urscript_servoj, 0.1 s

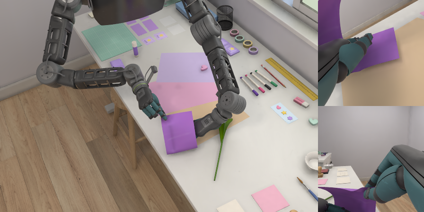R joints 45 34 -68 109 -22 -62 114, 625 -41 862, 67 41 -62, 74 -39 55, 0, tips 14 39 125, 17 52 126, 6 43 68, -10 41 61. L joints 65 2 -36 18 80 -80 -81, 651 74 718, -16 -15 -98, -12 98 -13, 30, tips 55 -104 74, 27 -145 95, 5 -153 102, -18 -145 97. Torso joints 303. Base. Camera 1622 -254 1953, -69 14 -71, 30 95 -11
servoj([0.7912, 0.5877, -1.1928, 1.8953, -0.3902, -1.0792, 1.9860]) # right
rq_move(255) # right
set_thumb([0.014, 0.039, 0.125]) # right
set_index([0.017, 0.052, 0.126]) # right
set_middle([0.006, 0.043, 0.068]) # right
set_ring([-0.010, 0.041, 0.061]) # right
servoj([1.1317, 0.0353, -0.6238, 0.3144, 1.3901, -1.3945, -1.4068]) # left
rq_move(174) # left
set_thumb([0.055, -0.104, 0.074]) # left
set_index([0.027, -0.145, 0.095]) # left
set_middle([0.005, -0.153, 0.102]) # left
set_ring([-0.018, -0.145, 0.097]) # left
set_torso([0.303])
set_base([0.000, 0.000, 0.0000])

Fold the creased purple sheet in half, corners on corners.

servoj([0.7503, 0.5779, -1.2167, 1.9019, -0.4930, -1.0936, 2.0138]) # right
rq_move(254) # right
set_thumb([0.015, 0.047, 0.123]) # right
set_index([0.018, 0.046, 0.123]) # right
set_middle([0.006, 0.043, 0.069]) # right
servoj([1.1249, 0.0350, -0.6253, 0.3162, 1.3866, -1.3891, -1.4090]) # left
rq_move(175) # left
set_ring([-0.018, -0.145, 0.098]) # left
set_base([0.000, 0.000, 0.0001])
